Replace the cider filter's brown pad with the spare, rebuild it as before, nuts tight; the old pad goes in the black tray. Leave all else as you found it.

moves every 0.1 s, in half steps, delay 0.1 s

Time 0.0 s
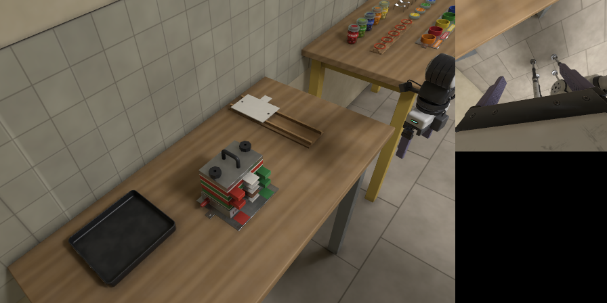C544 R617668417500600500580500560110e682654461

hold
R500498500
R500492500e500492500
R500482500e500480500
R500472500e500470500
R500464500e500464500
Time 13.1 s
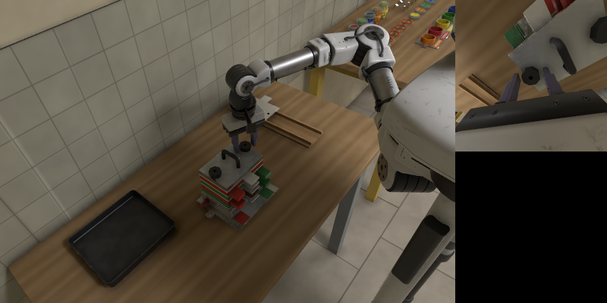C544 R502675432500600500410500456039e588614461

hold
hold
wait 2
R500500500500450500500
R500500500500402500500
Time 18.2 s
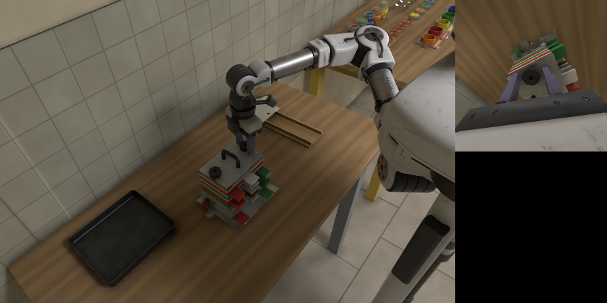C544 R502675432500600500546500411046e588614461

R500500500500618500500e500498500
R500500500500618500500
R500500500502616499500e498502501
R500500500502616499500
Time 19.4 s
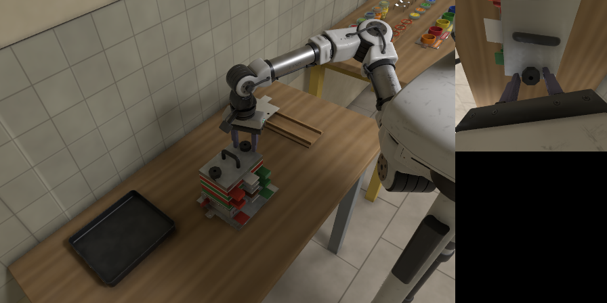C544 R502675432500600500411500545046e589610460

hold
hold
R500500500500498500476
hold
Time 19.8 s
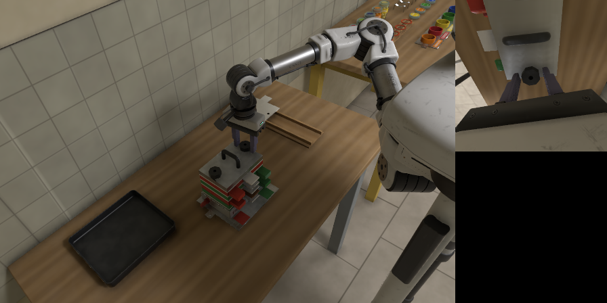C544 R502675432500600500417500556046e589609460

hold
hold
hold
hold
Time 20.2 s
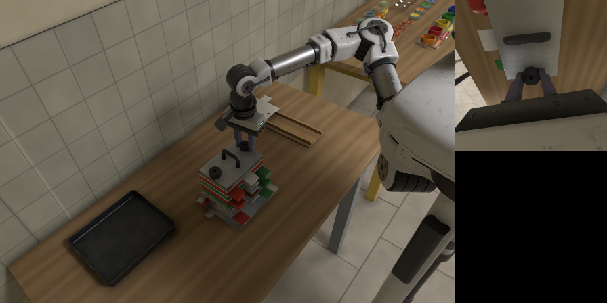C544 R502675432500600500417500555032e589609460

R500500500500492500500
R500500500500454500500
R500500500500412500500
R500500500500388500500
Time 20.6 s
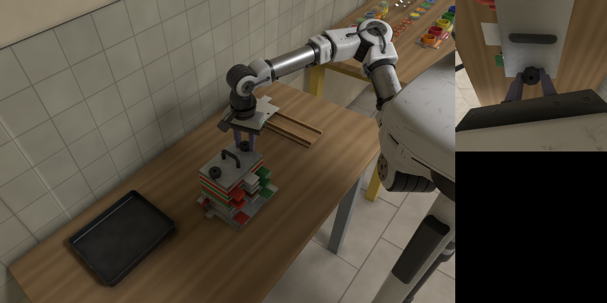C544 R502675432500600500407500536032e589610460

R500500500500384500500
R500500500500382500500
R500500500500382500500e495540510
R500500500500384500500
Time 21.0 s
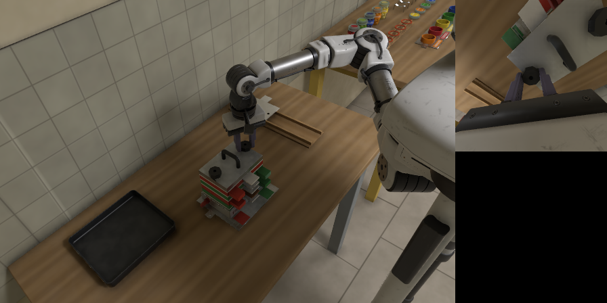C544 R502675432500600500407500464032e588617462

R500500500500384500500
R500500500500382500500
R500500500500382500500
R500500500500384500500
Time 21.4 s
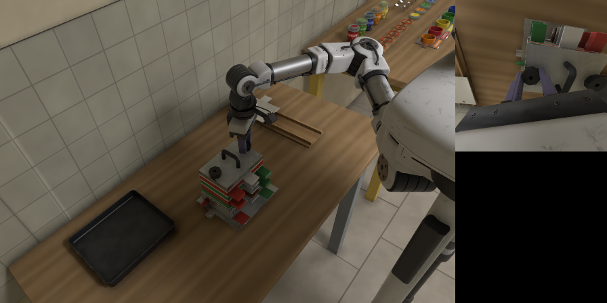C544 R502675432500600500475500403032e587624464

R500500500499384498500e493530504
R500500500499382498500
R500500500499382498500e498520504
R500500500499384498500e503492501
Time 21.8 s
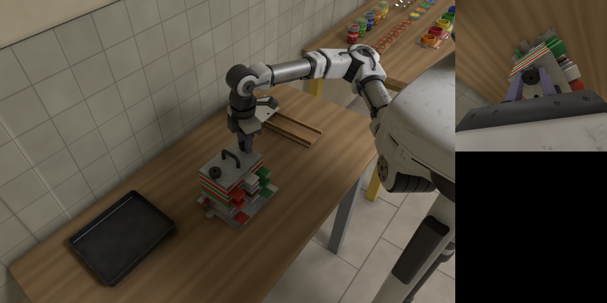C544 R502675432500600500546500411032e586630465

R500500500499384498500
R500502500499382498500
R500502500499382498500e498506501
R500502500499382498500e503482498
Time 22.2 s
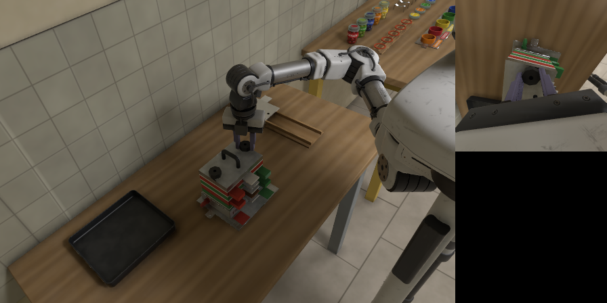C544 R502675432500600500599500486032e586631465

R500502500499384498500
R498502501499384498500
R498502501499382498500e497510502
R498502501500382500500e502488499
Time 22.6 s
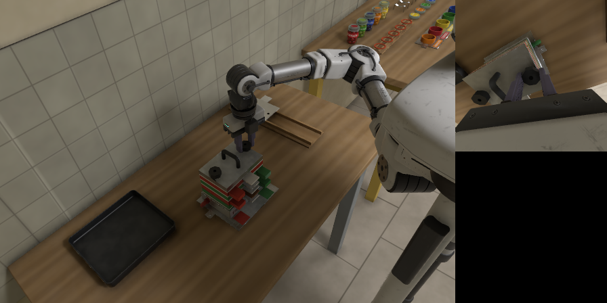C544 R502675432500600500576500565032e586630465

R498502501500382500500
R498502501500384500500
R498502501500392500500
R498502501500430500500
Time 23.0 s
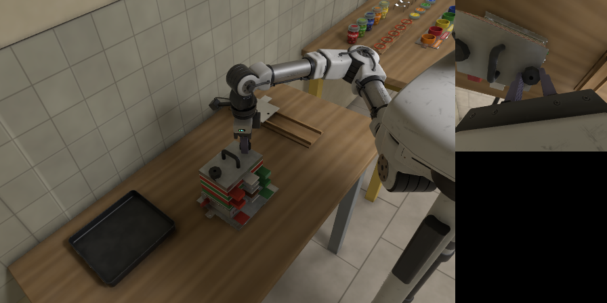C544 R502675432500600500503500600032e586631465

R498502501500472500500
hold
hold
R498502501500500500514
hold
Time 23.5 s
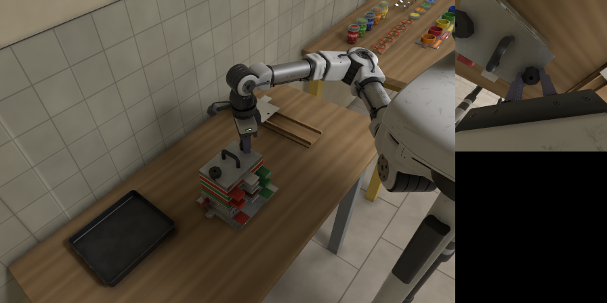C544 R502675432500600500482500598032e586632465

hold
hold
R500500500500508500500
R502500499500548500500
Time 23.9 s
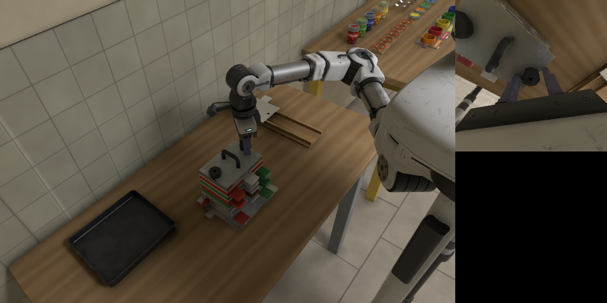C544 R502675432500600500481500598046e586632465

R500500500500590500500
R500500500500612500500
R500500500499616498500
R500500500499618498500
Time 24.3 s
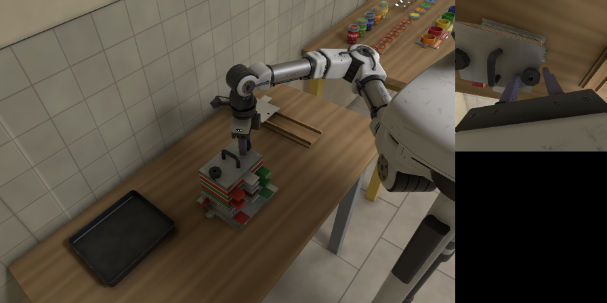C544 R502675432500600500534500594046e587629465

R500498500500618500500
R500500500500618500500
R500500500500616500500
R500500500502616499500
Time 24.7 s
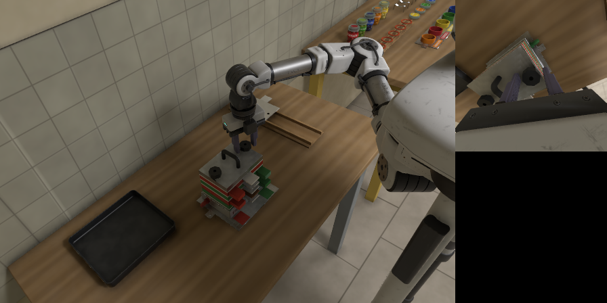C544 R502675432500600500589500546046e587624464

R500500500500618500500
R500500500500618500500
R500500500500618500500
R500500500500616500500
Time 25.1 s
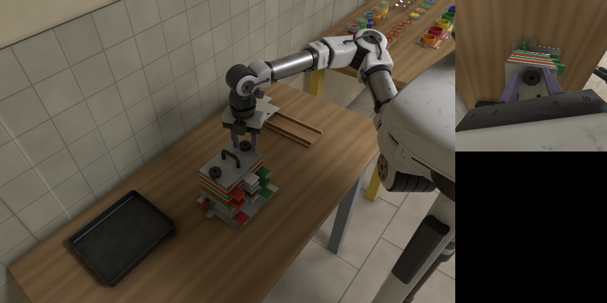C544 R502675432500600500589500455046e588617462

R500498500500616500500
R500500500500616500500e501492497
R500500500500618500500
R500500500500618500500e498506501
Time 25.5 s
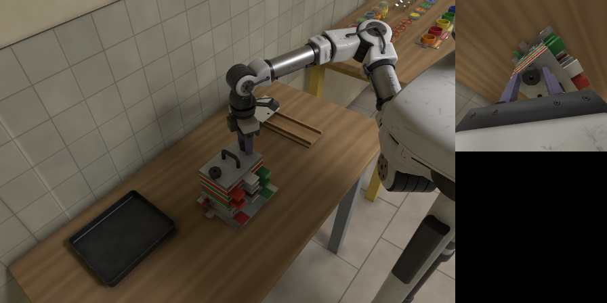C544 R502675432500600500526500403046e589611461

R500498500502618499500e498504501
R499500498502616499500e497506502
R500500500500616500500e498504501
R500502500500616500500
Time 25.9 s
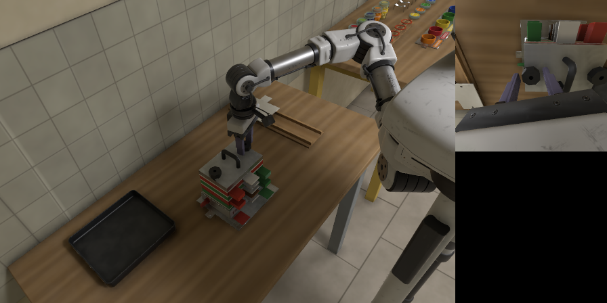C544 R502675432500600500444500417046e588612461

R500500500500618500500e500502500
R500500500500618500500e497502499
R500500500500618500500e500500500
R501500502500618500500e498504501
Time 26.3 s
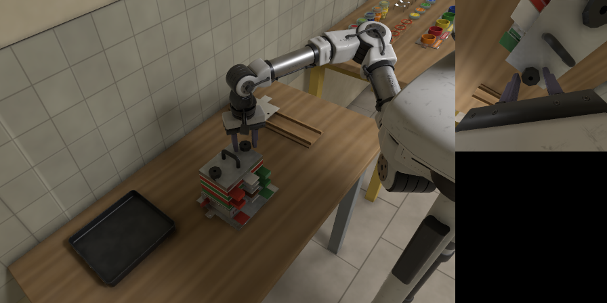C544 R502675432500600500401500486046e589612461

R500500500500608500500
R500500500500570500500
hold
hold
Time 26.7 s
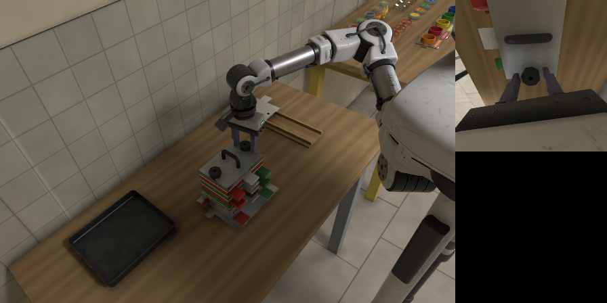C544 R502675432500600500416500555046e589610460

R500500500499500498500
hold
R500500500500500500500
R500500500500500500476
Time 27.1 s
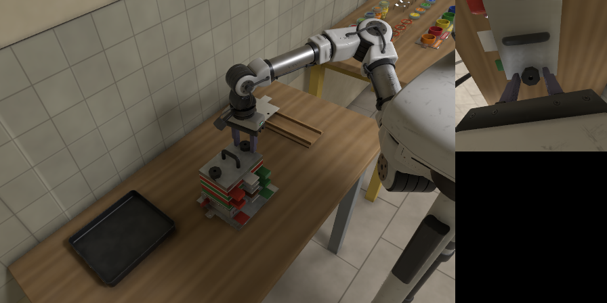C544 R502675432500600500418500557046e589610460

hold
hold
hold
hold
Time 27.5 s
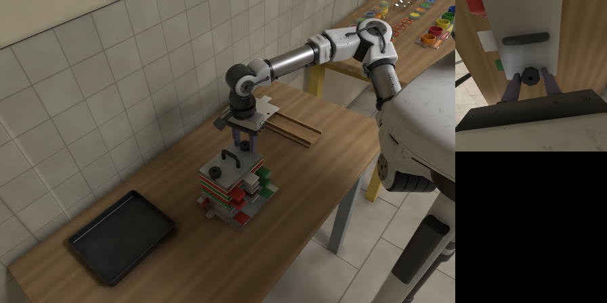C544 R502675432500600500418500557042e589610460

hold
R500500500501492502500
R500500500501452502500
R500500500500410500500
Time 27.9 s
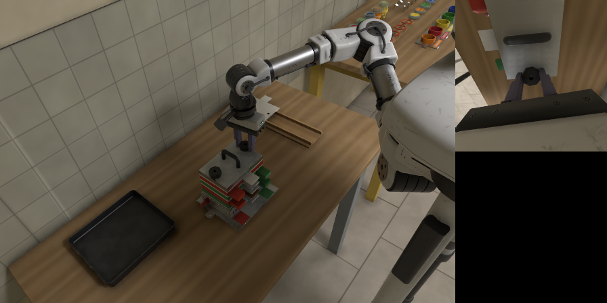C544 R502675432500600500415501552032e589610460

R500500500500388500500e497544514
R500500500498384501500
R500500500498382501500
R500500500498382501500
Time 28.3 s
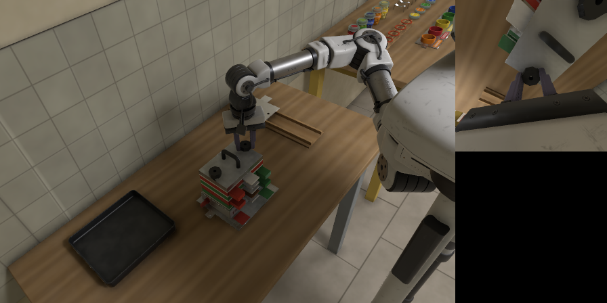C544 R502675432501600500403501476032e588617462

R500500500498384501500
R500500500498384501500
R500502500498382501500
R500502500497382499500
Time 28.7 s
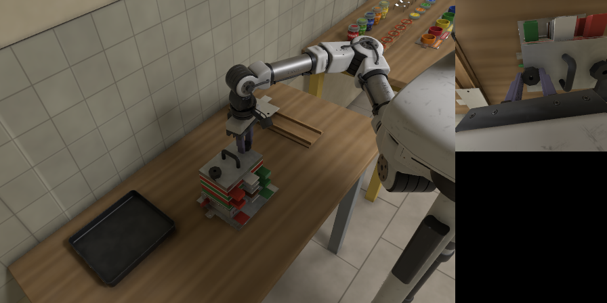C544 R502675432500600501454501411032e587623464

R500502500497384499500
R500502500497384499500
R500502500497382499500
R500502500497382499500e500500500
